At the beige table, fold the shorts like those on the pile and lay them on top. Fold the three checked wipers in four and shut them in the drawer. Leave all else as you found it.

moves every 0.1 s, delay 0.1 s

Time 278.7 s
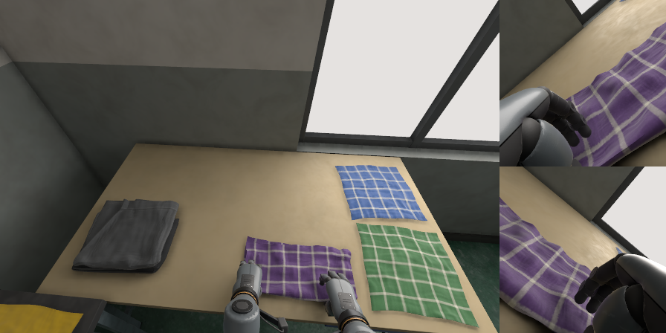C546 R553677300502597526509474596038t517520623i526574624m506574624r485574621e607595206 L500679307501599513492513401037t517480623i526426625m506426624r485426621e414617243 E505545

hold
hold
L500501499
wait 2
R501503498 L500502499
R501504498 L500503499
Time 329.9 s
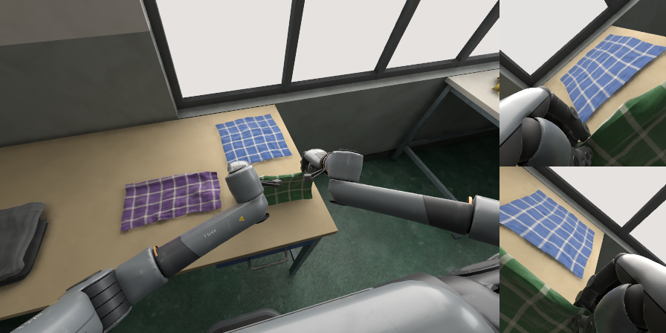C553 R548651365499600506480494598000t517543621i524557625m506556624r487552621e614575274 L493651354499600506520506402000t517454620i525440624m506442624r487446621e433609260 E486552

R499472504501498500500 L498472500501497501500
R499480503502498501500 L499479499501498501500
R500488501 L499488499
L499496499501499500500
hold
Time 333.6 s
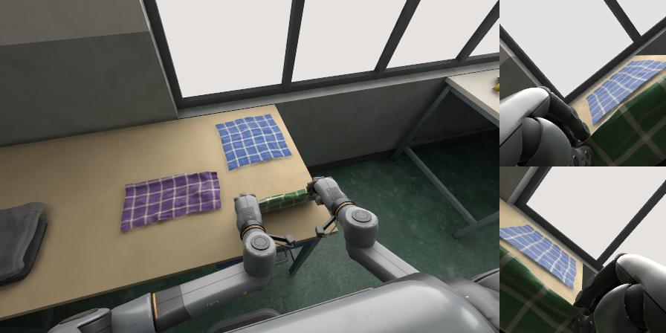C553 R552661348489589544479455587000t517543621i524557625m506556624r487552621e602599230 L497661335489589544521545413000t517454620i525440624m506442624r487446621e430616246 E486552

R503518481 L504517481e502500499
R503518482502500501500 L504517482501500500500
R504517483502500501500 L504515482501500500500
R504516482502500501500 L503514483502500500500
R504514484502500501500 L504513484
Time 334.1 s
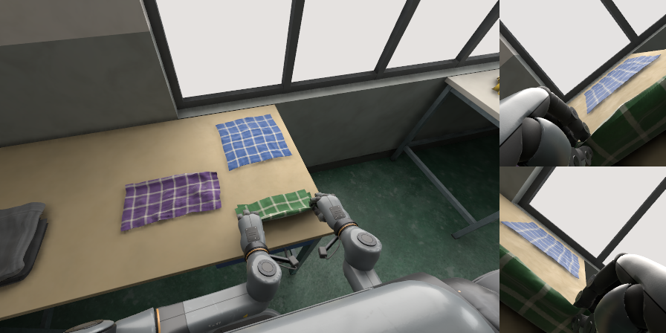C553 R554670338489587547479451585000t517543621i524557625m506556624r487552621e566611210 L500670324489587547521549415000t517454620i525440624m506442624r487446621e432617241 E486552

R503513485 L503512486501500501500
R503511488e495503503 L503510488
R503509489e502502504 L503508489
R502507490e503502504 L502506491
R501505492e503502505 L501504492
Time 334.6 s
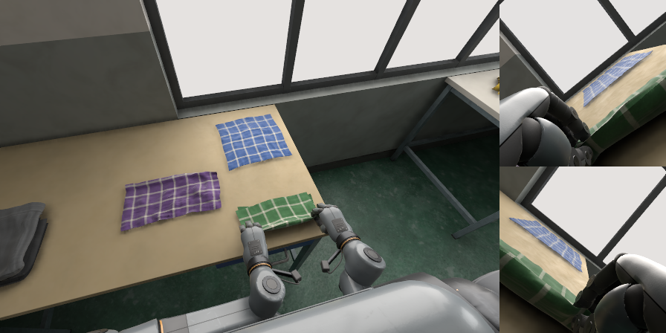C553 R555674332488587548479450584000t517543621i524557625m506556624r487552621e559611208 L501675319488587548521550416000t517454620i525440624m506442624r487446621e433618239 E486552

R501504495e505503507 L501503495
Re506504508
L500501499
hold
Lt503484493
Rt502514494i499488495m500496498r500502500e510504508 Lt502490496i499512495m500505498r500499500
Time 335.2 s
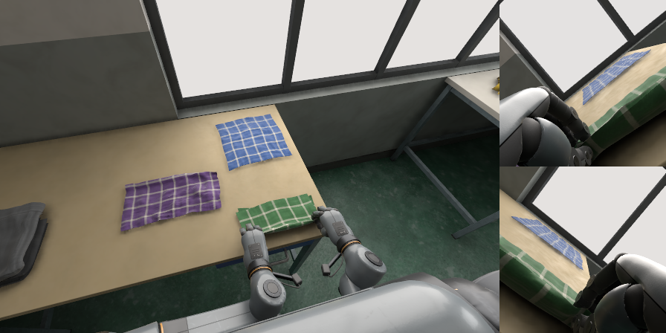C553 R556675331488587548480450584000t517543621i524557625m506556624r487552621e557610207 L501675318488587548521550416000t517454620i525440624m506442624r487446621e434619238 E486552

Rt500501500i500496499m500501500r500505500 Lt500502501i500505498m500501500r500496500
Rt500492502i500502500m500503501r499507500 Lt500511504i500501500m500498501r499494500
Rt500491502i500503500m500503501r499506500 Lt500512504i500500501
Rt500491502i500504500m500503501 Lt500511503i500499501m500498501
Ri500503500m500503500r500503500 Lt500506500i500498500m500497500r500498500
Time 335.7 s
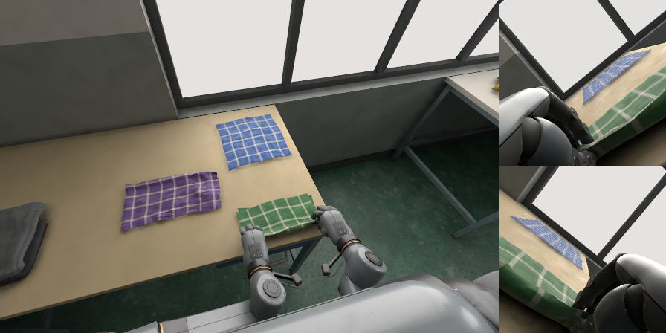C553 R556675331488587548480450584005t517537623i524558624m506559624r486558621e558610207 L501675318488587548521550416005t517463623i525441625m506441624r486441621e433619238 E486552

R500501498t500495500i500505500m500505500r500505500 Lt500505500i500495500m500495500r500495500
L501500498
hold
hold
L500501499
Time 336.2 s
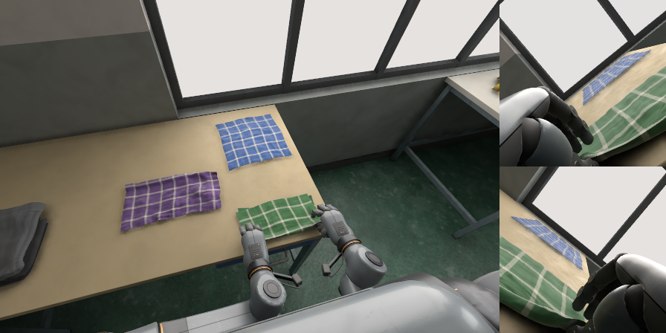C553 R556675331488587548480450584018t517529624i525564624m506564625r486564621e558610207 L501675317488587548521550416018t517471624i525436625m506436625r486435621e434619238 E486552

Rt500497500i500503500m500503500r500503500 Lt500501500i500499500m500499500r500499500
R500501498t500495500i500505500m500505500r500505500 Lt500505500i500495500m500495500r500496500
R500501497t500497500i500502500m500502500r500503500 L501501497t500501500i500499500m500499500r500499500
R501500493t500497500i500503500m500503500r500503500 L501499493t500504500i500496500m500496500r500496500
R502499489t500497500r500502500e507499500 L502497490t500502500i500499500m500499500r500498500
R503496487i500503500m500503500r500503500e509497498 L503496488t500504500i500496500m500496500r500496500
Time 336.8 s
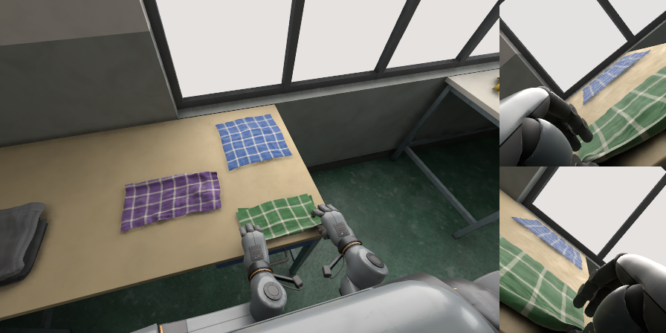C553 R556675329488587548480450584027t517525623i525569624m506569625r485569621e558609206 L501675316488587548521550416026t517474624i525432625m506432625r486432621e433619237 E486552

R502494488t500498500m500502500e513496497 L503494488t500501500i500499500m500499500r500499500
R501491491499500500500t500496500i500504500m500504500r500504500e525495498 L502490492499500499500t500505500i500496500m500495500r500496500
R501487495497500499500t500497500i500502500m500502500r500502500e538494501 L501486496497500499500t500501500i500499500m500499500r500499500
R501484497495500499500t500495500i500504500m500504500r500504500e552490505 L500482499496500499500t500506500i501495500m500495500r500495500
R500481499495500499500t500498500i500502500m500502500r500502500 L499480500495500499500t500501500i500499500m500499500r500499500
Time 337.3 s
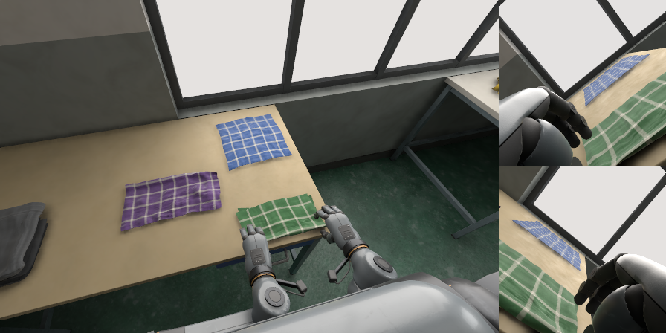C553 R557669325489588545479453586036t517520623i526573625m506573625r485573621e565605201 L503669312489588546521547414034t517478624i526428625m506428625r485428621e432619235 E486552

R498480503495500499500t500496500i500505500m500505500r500504500 L498480503494500499500t500506500i501494500m500495500r500495500
R497481507494500499500t500499500i500501500m500501500r500500499e591471547 L497481507494500499500t500500499i500499500m500499500r500499500e495497510
R496481513493500499500t500495500i500504500m500504500r500505500e588466567 L496480515493500499500t500504500i500496500m500496500r500496500
R494481520492499498500t500499500i500500501m500500499r500501500e575464582 L492478523492500498500t500499500i500500499m500499500r500499500
R494479526492499498500t500495500i500505500m500505500r500505500e556465588 L490476528492500498500t500505500i500495499m500495499r500495500
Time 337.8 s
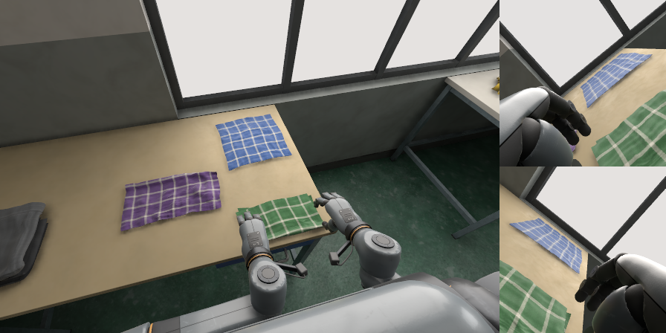C553 R555658330491593535479464591046t517516624i526578625m506578625r485578621e601591213 L501658317491593535522536409043t517483624i526423625m506423625r485423621e429618237 E486552

R493478529491500497500r500504500e537468585 L489476530492500498500t500506500i500495500m500495500r500495500
R495483521493500497500e520477564 L492482522494500499500
R499492508e507490536 L497492509t500503500
R501498499
hold
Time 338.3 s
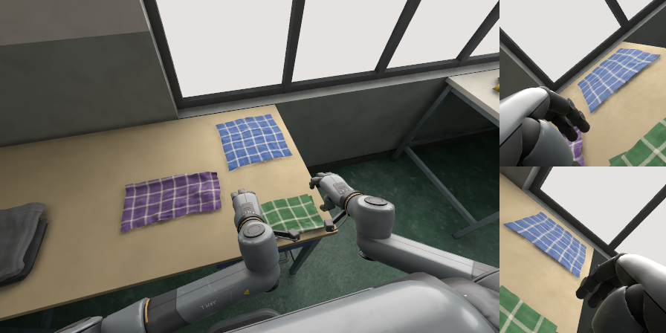C553 R553650340494597525477475594053t517512624i527582625m506582625r484582621e619576241 L497649327494597525523525406054t517488624i527418625m506418625r484418621e429616243 E486552

L500501498
hold
L499502500
R500501499 L499503500
R500501499
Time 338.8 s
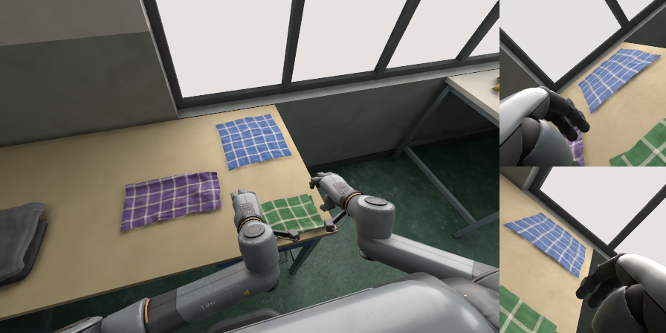C553 R553650340494597525477474594053t517512624i527582625m506582625r484582621e619576241 L497650327494597525523526406054t517489624i527418625m506418625r484418621e428616243 E486552

hold
hold
R496491513498500500500 L495492514498500499500
R492482528495500499500 L491483529495500499500
R491478538494500498500 L490478538494500499500
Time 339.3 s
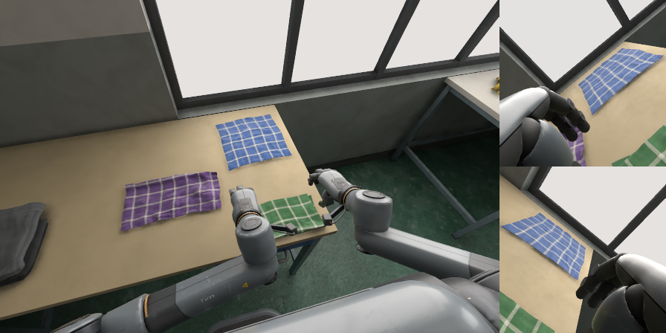C553 R551647346494597523477476594054t517512624i527582625m506582625r484582621e619576245 L496648332495597523523524406054t517489624i527418625m506418625r484418621e428616245 E486552

R491480541494500498500 L489479542494500499500e506487533
R490479541495500499500 L489480543495500498500e505483537
R489480541495500499500 L489481542495500498500e499476543
R489483542494500499500 L489484542495500499500e495469547
R489486542495500499500 L488486543495500499500e498467544
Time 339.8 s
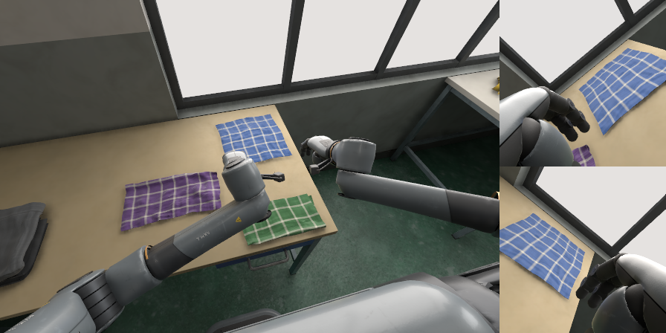C553 R545636370497599511477489597054t517512624i527582625m506582625r484582621e616568275 L490636356497599511523511403054t517489624i527418625m506418625r484418621e429606265 E486552

R489489541496500499500 L488489542496500499500e505471535
R490490540496500499500 L489491539496500499500e511475530
R490491538497500499500 L490493537497500499500
R490492538497500499500 L490493537497500499500
R491495538497500499500 L490495538497500499500
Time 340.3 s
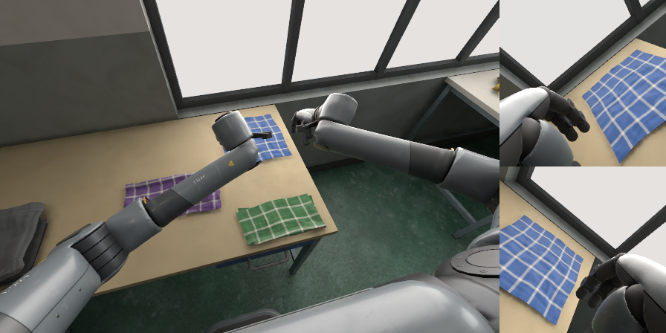C553 R540631389499600504476496597054t517512624i527582625m506582625r484582621e607571289 L485631376499600504524504403054t517489624i527418625m506418625r484418621e432596277 E486552

R491497535497500499500 L491497535497500499500
R495498521 L494499520
L497500505
R502499497 L500500496
hold
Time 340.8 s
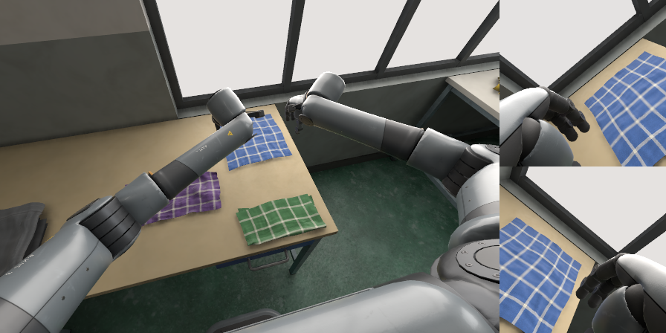C553 R537630401500600499476501597054t517512624i527582625m506582625r484582621e597572300 L482630388501600500524499403054t517489624i527418625m506418625r484418621e438587284 E486552

hold
hold
hold
L500500497
hold
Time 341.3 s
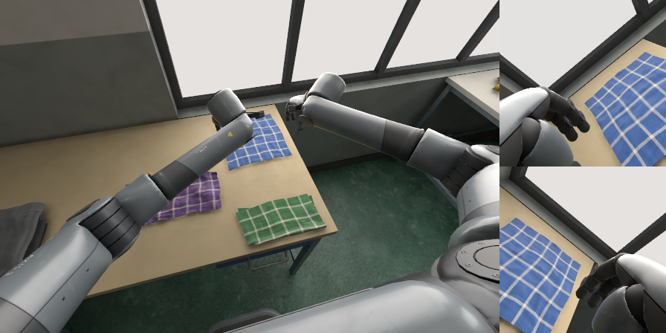C553 R537630402500600500476500597054t517512624i527582625m506582625r484582621e597573300 L482630388500600500524500403054t517489624i527418625m506418625r484418621e438587284 E486552

hold
hold
hold
B504500500
B514500500
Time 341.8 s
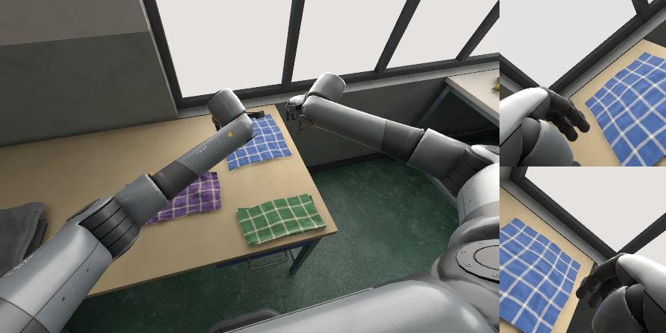C553 R537630402500600500476500597054t517512624i527582625m506582625r484582621e597573300 L482630388500600500524500403054t517489624i527418625m506418625r484418621e438587284 E486552

R500501499 L500501498 B527500500
B540500500
B548500500
B549500500
B546500500
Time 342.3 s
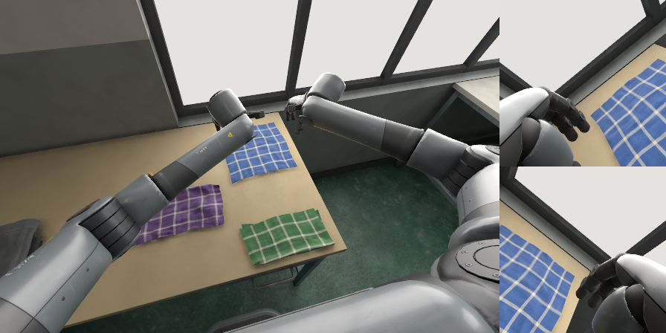C553 R537630402500600500476500597054t517512624i527582625m506582625r484582621e597573297 L482630388500600500524500403054t517489624i527418625m506418625r484418621e439587281 E486552

B538500500
B525500500
hold
hold
hold
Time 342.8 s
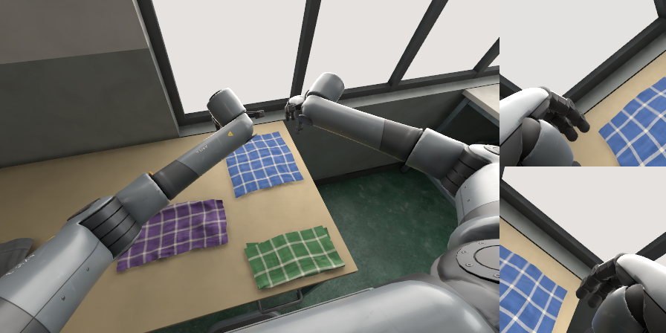C552 R537629403500600500476500597054t517512624i527582625m506582625r484582621e595573303 L481630390500600500524500403054t517489624i527418625m506418625r484418621e438587287 E486552

hold
hold
L497508509
hold
hold
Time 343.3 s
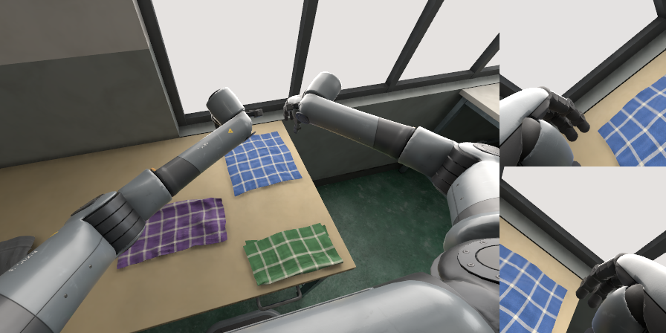C552 R536630406500600499476501597054t517512624i527582625m506582625r484582621e593573306 L481631392500600499524499403054t517489624i527418625m506418625r484418621e439585289 E486552

hold
hold
R499502502 L499502502
R499505503e500504500 L499505503e500503500
R500509500e500510500 L500509500e500510500
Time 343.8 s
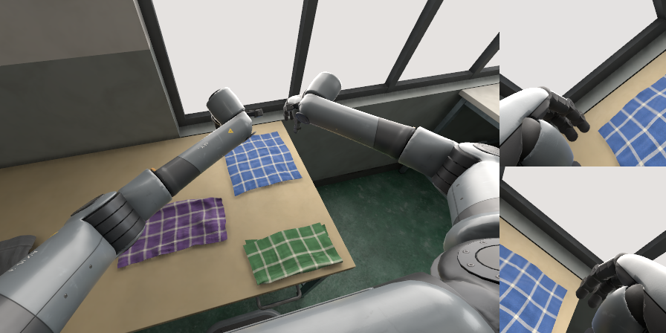C552 R536630406500600500476500597054t517512624i527582625m506582625r484582621e592573307 L481630393500600500524500403054t517489624i527418625m506418625r484418621e439585290 E486552

R500515498e500516500 L501515498e500517500
R500521498e500521500 L500521498e500521500
R500527500e499524500 L500527500e501523499
R500527501e499524500 L499527501e501523499
R500523500e500522500 L500523500e500522500
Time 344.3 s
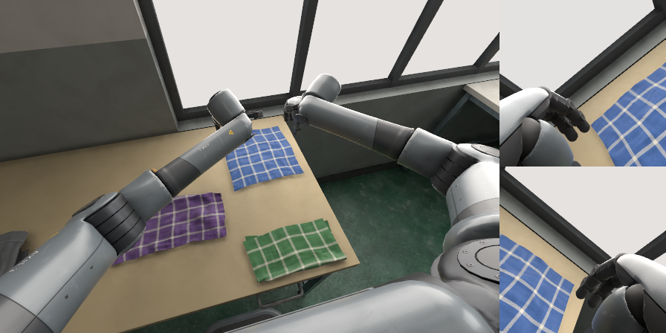C552 R536631406500600500476500597054t517512624i527582625m506582625r484582621e592573307 L481632393500600500524500403054t517489624i527418625m506418625r484418621e439584290 E486552

R500520499e500521500 L500520499e500521500
R500518499e500520500 L499518499e500520500
R500519499e500520500 L499519499e500520500
R500519500e500520500 L499520500e500520500
R500520500e500520500 L500520500e500520500
